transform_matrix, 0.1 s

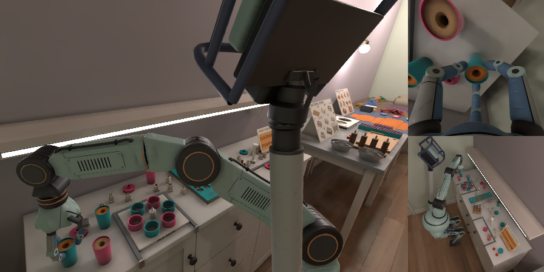R 385 520 66, 0 1 -100, 2 100 1, 39, tips 0 -26 147, 24 14 146, -24 14 146. Base. Camera -148 510 573, 70 -61 -38, -64 -76 5
matrix: -1.000 0.019 0.003 0.385 0.019 1.000 0.006 0.520 -0.003 0.006 -1.000 0.066; gripper: 0.039; thumb: 0.000 -0.026 0.147; index: 0.024 0.014 0.146; middle: -0.024 0.014 0.146
base: 0.000 0.000 0.000

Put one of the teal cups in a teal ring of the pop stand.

matrix: -1.000 0.019 0.003 0.385 0.019 1.000 0.006 0.520 -0.003 0.006 -1.000 0.074; gripper: 0.024; thumb: 0.000 -0.015 0.142; index: 0.010 0.006 0.140; middle: -0.010 0.006 0.140
